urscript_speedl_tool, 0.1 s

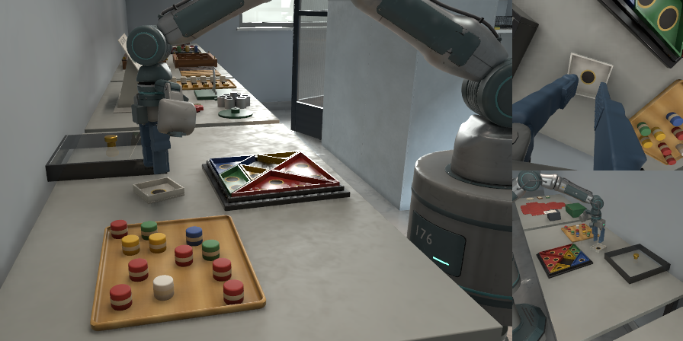R -201 326 950, 2 100 -3, 57 -4 -82, 33. Base. Camera 394, 0 33 94, 100 0 0

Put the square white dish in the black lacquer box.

speedl(in_tool([0.000, 0.000, 0.000, 0.00, 0.00, 0.00]), a=5)
rq_move(162)
set_base([0.000, 0.000, 0.00])
